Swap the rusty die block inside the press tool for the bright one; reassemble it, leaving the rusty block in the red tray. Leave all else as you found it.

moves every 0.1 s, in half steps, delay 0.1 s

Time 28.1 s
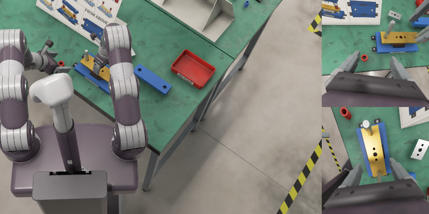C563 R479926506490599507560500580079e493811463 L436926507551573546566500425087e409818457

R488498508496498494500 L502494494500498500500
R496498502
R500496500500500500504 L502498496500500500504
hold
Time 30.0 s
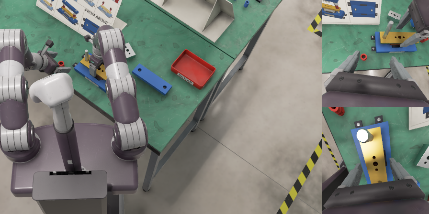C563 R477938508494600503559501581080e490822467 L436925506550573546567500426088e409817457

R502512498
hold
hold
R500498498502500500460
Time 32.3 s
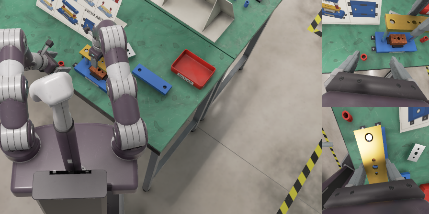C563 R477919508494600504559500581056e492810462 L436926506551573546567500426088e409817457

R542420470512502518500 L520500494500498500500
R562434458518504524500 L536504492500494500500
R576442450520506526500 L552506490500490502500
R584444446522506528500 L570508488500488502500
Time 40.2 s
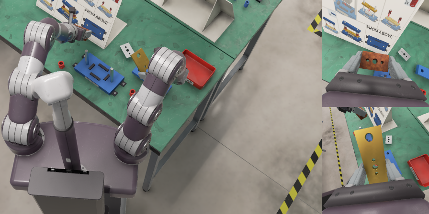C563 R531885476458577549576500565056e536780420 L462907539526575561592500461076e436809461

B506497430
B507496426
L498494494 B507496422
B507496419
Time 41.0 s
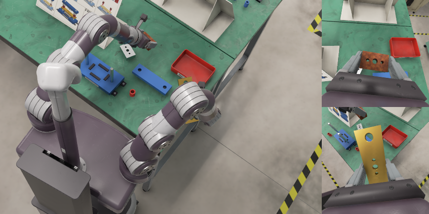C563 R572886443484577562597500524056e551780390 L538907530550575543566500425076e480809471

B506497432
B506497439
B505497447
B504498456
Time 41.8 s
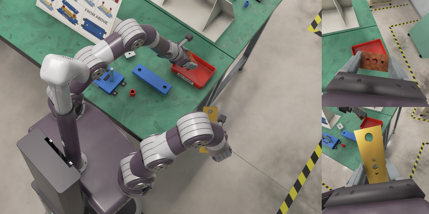C563 R587886417500577564600500499056e553780371 L576907509559575529544500410076e505809468

hold
hold
L498502502
L504510506
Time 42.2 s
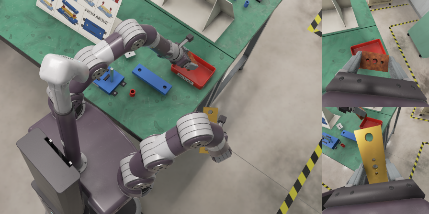C563 R587885417501577564600500499056e553780371 L576907509559575529544500410076e506809467

L510526512
L518538520
L524554528
L530560532
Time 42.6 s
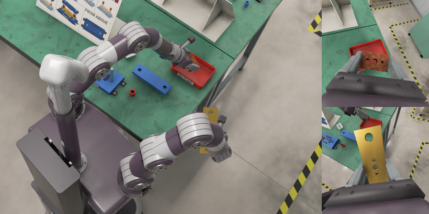C563 R587885416501577564600500499056e553780371 L581917514559575529544500410076e510819471

L526558528
L520546524
L512528516
L506512508
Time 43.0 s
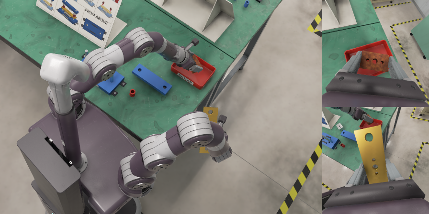C563 R587886417501577564600500499056e553780371 L586928519559575529544500410076e514830475

L500500502
L498496500
L496496498500500498500
L496494498
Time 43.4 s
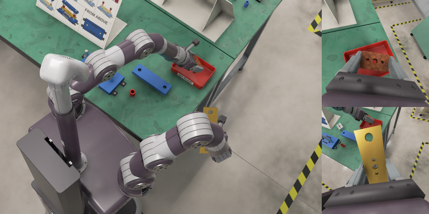C563 R587885417501577564600500499056e553780371 L587930520559575529544500410076e515834476

hold
hold
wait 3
L496494496
L498494494
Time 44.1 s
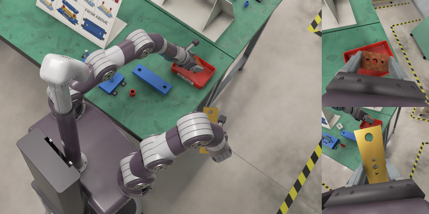C563 R587886417501577564600500499056e553780371 L587930520559575529544500410076e514834476

hold
hold
hold
L498500500
L502508502
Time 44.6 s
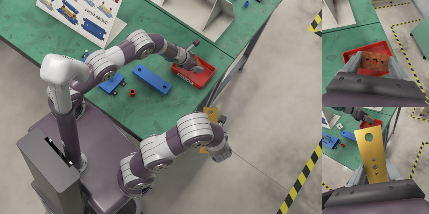C563 R587886417501577564600500499056e553780371 L587930519559575529544500410076e515834475

L506524506500502500500
L508534508
L504540506
L500538502
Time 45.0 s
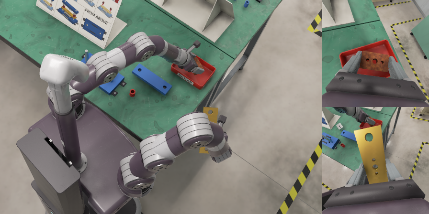C563 R587886417501577564600500499056e553780371 L589937521559575528543500410076e516843477

L494532498
L494522498
L496514498
L496512498500502498514
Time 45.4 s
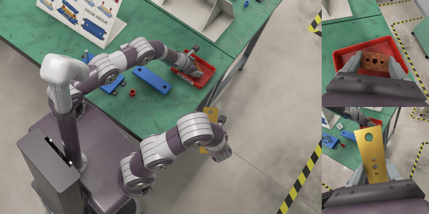C563 R587885417501577564600500499056e553780371 L590944521559575528543500410076e516848477

L496506498500502498506
hold
hold
hold
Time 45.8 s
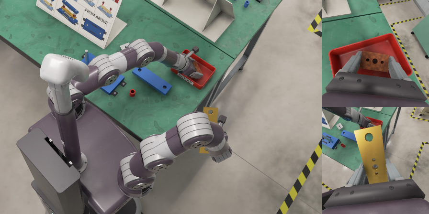C563 R587885417501577564600500499056e553780371 L590946521560575528542500409076e516851477

hold
hold
hold
hold
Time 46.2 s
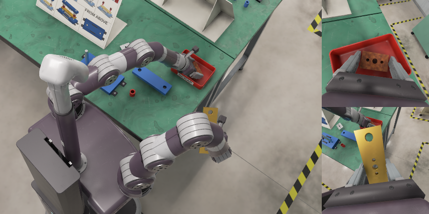C563 R587885416501577564600500499056e553780371 L590946521560575528542499409082e516851477

L496498498
hold
R496494498 L496496498
L496486498
L496474498
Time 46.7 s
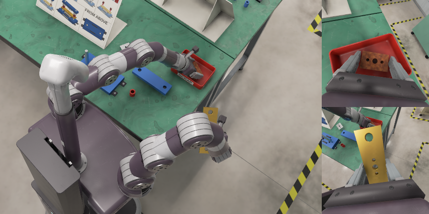C563 R587886416501577564600500499056e553780371 L590945521560575528542499409082e516850477

L496452498
L492440498
L480440500
L462456504500498502505
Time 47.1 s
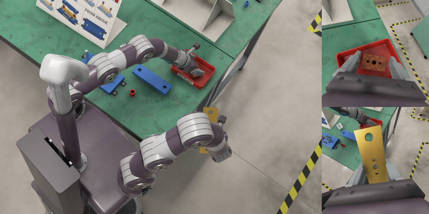C563 R587886416500577564600500499056e553780371 L589935521560575528542500409082e515839477

L438476512
L416496516
L398504520500498500500
L388506524
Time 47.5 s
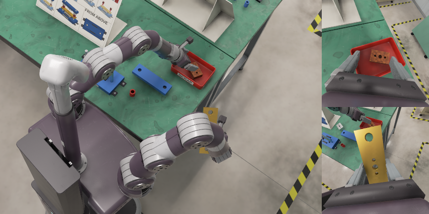C563 R587886416500577564600500499056e553780371 L576932524560575529543500410087e508831481

L386506524500498500500
L384506524500496502505
Re498500500 L384506526e446482542
L386506526498498500500
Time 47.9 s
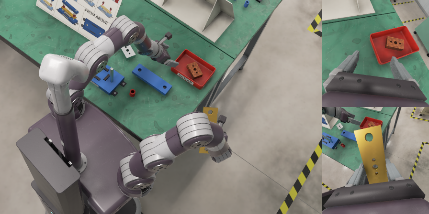C563 R587886417500577564600500499056e553780371 L552933530559575531546501411092e496827489

L386508526498498500500
L384506526500496502500
L384506526
L390506524500498500500
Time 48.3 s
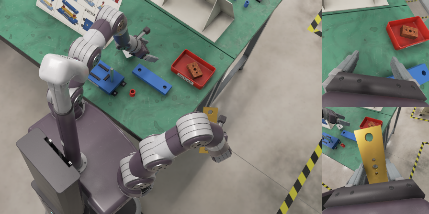C563 R587886417500577564600500499056e553780371 L528934535558575531547500412092e482825496

L402504522500498500500
L420504518
L444502512500498502500
L464500506
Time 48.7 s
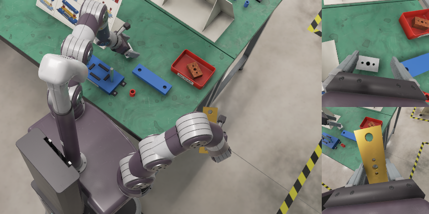C563 R587885417501577564600500499056e553780371 L509935540558575532548500412092e469826501

hold
L496498498
L498498498
hold
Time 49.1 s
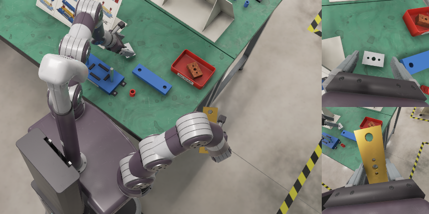C563 R587886417501577564600500499056e553780371 L507936540557576532549500413092e468825501

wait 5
L500500500
hold
L500498498
hold
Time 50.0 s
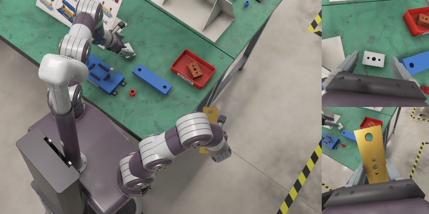C563 R587885417501577564600500499056e553780371 L507936540557576532549500413092e468826501

hold
L502504500
L506510504
L510522506
L510530506500502498500
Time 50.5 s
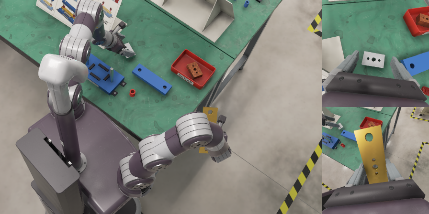C563 R587885417501577564600500499056e553780371 L508938541557576532549500413092e469829502

L508534504
L502532502
L500524500
L498516500
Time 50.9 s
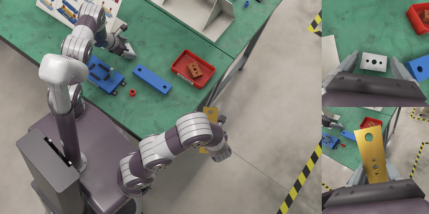C563 R587885417501577564600500499056e553780371 L510944542558575531548500412092e470834503

L498508498
hold
hold
L498496498500500500460
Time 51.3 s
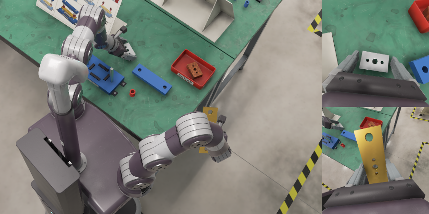C563 R587885417501577564600500499056e553780371 L510947542558575531548500412092e470837503

L498496498500500500460
L498498498500500500460
L500498498500500500490
L500498498500500500490
L498498498500500500490
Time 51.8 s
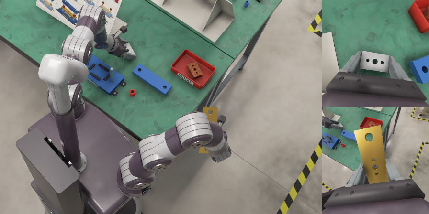C563 R587885417501577564600500499056e553780371 L510947542558575531548500412076e470837503

hold
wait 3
L500488498
L500474498
L502452498
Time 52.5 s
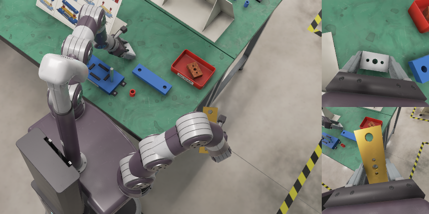C563 R587886417501577564600500499056e553780371 L510946542558576531548499412076e470836503

L504438488502502500500
L518440470502504500500
L536452450500508498500
L554460432500512498500
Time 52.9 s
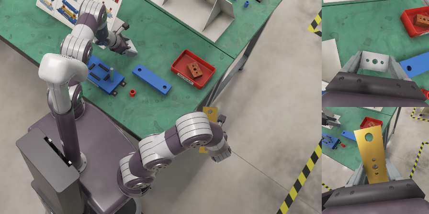C563 R587885417501577564600500499056e553780371 L513935537558576530546500411076e473824499

L564462418500512500500
L570460412500512500500
L570460410500514498500
L568460408500516498500
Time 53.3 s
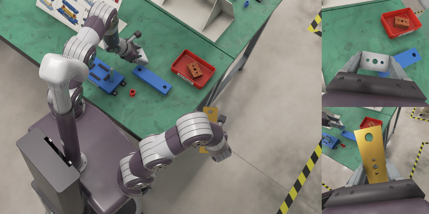C563 R587886417501577564600500499056e553780371 L528927519560576525538500407076e483816489

L568460410500514498500
L568460410500514498500
Re498500500 L568462410500514498500e548470446
L568460410500514498500
